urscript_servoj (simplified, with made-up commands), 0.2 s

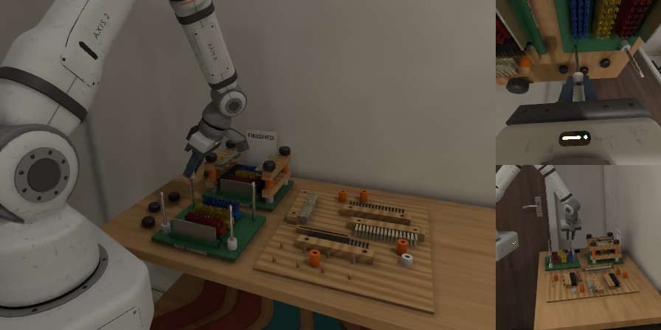R joints -14 37 114 42 46 45, 478 213 125, -23 44 -87, -91 -41 3, 19. Torso joints 535. Camera -41 -498 491, 66 65 -38, 69 -72 -2
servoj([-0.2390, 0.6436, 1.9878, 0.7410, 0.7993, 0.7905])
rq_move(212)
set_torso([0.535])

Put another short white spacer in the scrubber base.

servoj([-0.2378, 0.6633, 2.0038, 0.7873, 0.7576, 0.7258])
rq_move(254)
